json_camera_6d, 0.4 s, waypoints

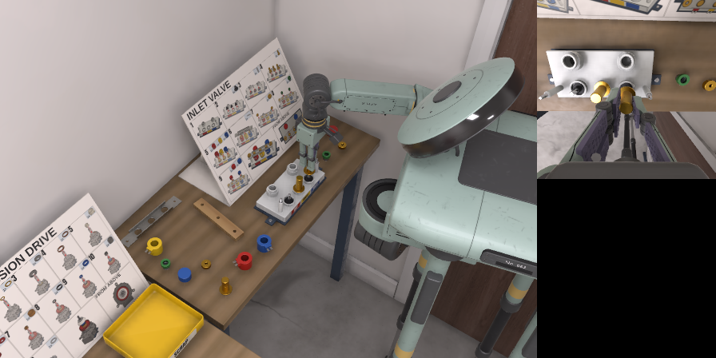R 114 -52 1800, -2 67 75, 58 -60 55, 17. Base. Camera 2178, 2 -66 -75
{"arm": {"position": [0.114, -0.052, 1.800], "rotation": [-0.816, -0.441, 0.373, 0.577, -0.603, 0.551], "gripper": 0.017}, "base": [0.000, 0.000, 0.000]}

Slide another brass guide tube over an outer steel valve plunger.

{"arm": {"position": [0.114, -0.046, 1.807], "rotation": [-0.816, -0.441, 0.373, 0.577, -0.603, 0.551], "gripper": 0.008}, "base": [0.000, 0.000, 0.000]}
